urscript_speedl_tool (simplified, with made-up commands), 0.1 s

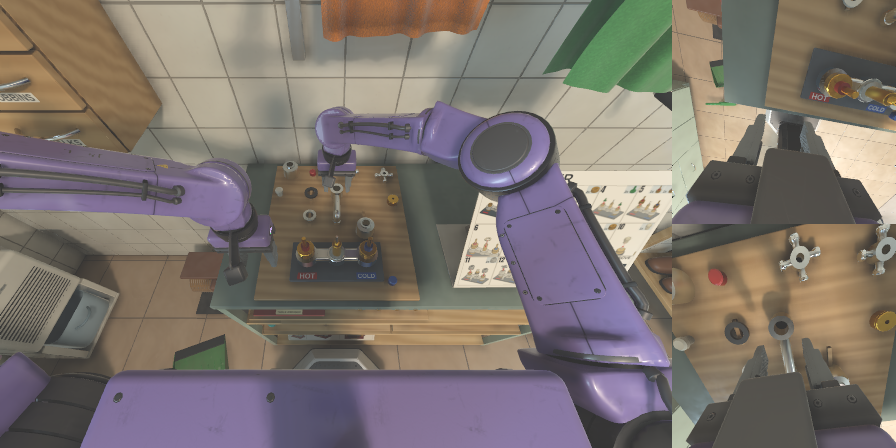R 2 546 480, 0 100 8, 100 0 -1, 50. L -157 465 215, 0 100 0, 100 0 2, 51. Base. Head 0 57. Camera 628, 0 84 54, 100 0 0

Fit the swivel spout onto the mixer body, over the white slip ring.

right: speedl(in_tool([0.012, 0.001, 0.041, 0.00, 0.00, 0.00]), a=5)
right: rq_move(119)
left: speedl(in_tool([0.000, 0.000, 0.000, 0.00, 0.00, 0.00]), a=5)
left: rq_move(116)
set_base([0.000, 0.000, 0.00])
set_head([0.00, 0.00])
